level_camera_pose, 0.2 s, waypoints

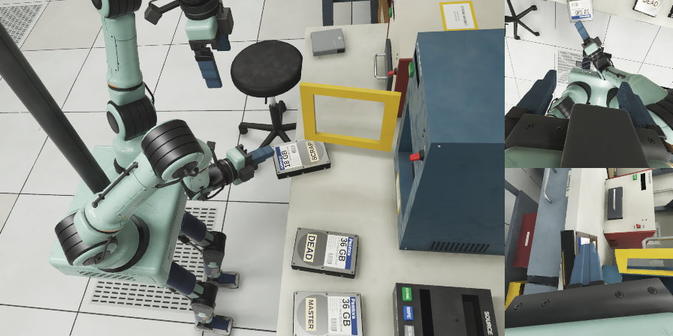R -109 930 691, 78 27 56, 22 -96 17, 0. L -159 559 645, 0 100 0, -13 0 -99, 94. Camera 981, -13 82 56, 99 16 0
R473732423578527556522404517000 L460640411500600500487500401094

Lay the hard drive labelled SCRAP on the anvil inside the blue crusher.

R469738423583512554510401507040
